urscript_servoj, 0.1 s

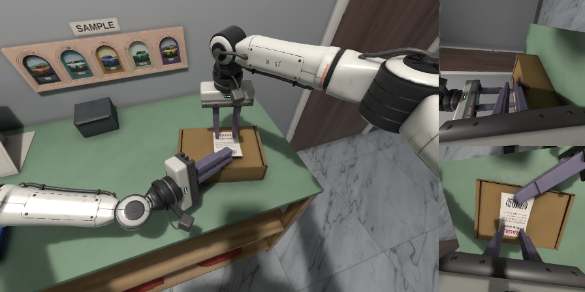R joints 87 7 -92 58 -92 86 50, 562 -37 847, 1 0 -100, -3 100 0, 40. L joints 64 41 -111 116 130 38 -144, 466 -34 861, 65 -75 -17, -26 -1 -97, 13. Torso joints 318. Base. Head -2 50. Camera 145 -3 1283, 64 -2 -77, -4 -100 0
servoj([1.5147, 0.1226, -1.6030, 1.0210, -1.6020, 1.5056, 0.8697]) # right
rq_move(175) # right
servoj([1.1232, 0.7138, -1.9385, 2.0316, 2.2645, 0.6693, -2.5182]) # left
rq_move(229) # left
set_torso([0.318])
set_base([0.000, 0.000, 0.0000])
set_head([-0.0367, 0.8740])

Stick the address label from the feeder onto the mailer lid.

servoj([1.5013, 0.1148, -1.6076, 1.0015, -1.6014, 1.4981, 0.8578]) # right
servoj([1.1250, 0.7176, -1.9384, 2.0347, 2.2665, 0.6678, -2.5174]) # left
set_base([0.000, 0.000, -0.0003])
